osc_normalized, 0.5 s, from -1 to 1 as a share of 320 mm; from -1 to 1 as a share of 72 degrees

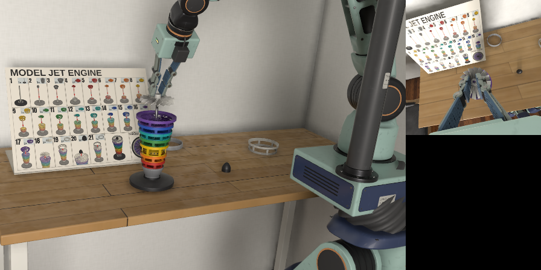R 377 412 1031, 50 1 -86, 4 -100 0, 17. Base. Camera -768 911 1300, 83 -47 -30, -46 -88 10

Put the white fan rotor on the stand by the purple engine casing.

[0.001, 0.001, -0.030, 0.000, 0.000, 0.000, 0.99, 0.000, 0.000, 0.000]
